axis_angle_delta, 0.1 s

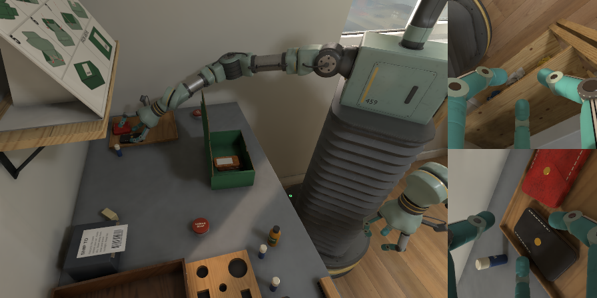R 413 -877 47, 46 -66 -59, -34 49 -80, 68, tips 0 -43 147, 36 21 147, -36 21 147. L 448 81 33, 5 -5 -100, 85 53 2, 39, tips 0 28 147, 24 -14 146, -24 -14 147. Base. Camera 977 -180 696, -67 -31 -67, -44 90 2

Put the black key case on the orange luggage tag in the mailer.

right position: 0.0 0.0 -0.2; thumb: 0.0 0.0 0.0; index: 0.0 0.0 0.0; middle: 0.0 0.0 0.0
left position: 0.0 0.0 0.0; gripper: 4.0; thumb: 0.0 0.0 0.0; index: 0.0 -0.1 0.0; middle: -0.1 0.0 0.0
base: 0.0 0.0 0.0
